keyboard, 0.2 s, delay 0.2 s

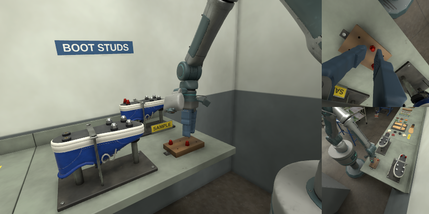R 89 276 621, -8 99 -11, -56 -14 -82, 23. Camera 353, -2 25 97, 100 7 0

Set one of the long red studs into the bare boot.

> a3 f21 s3
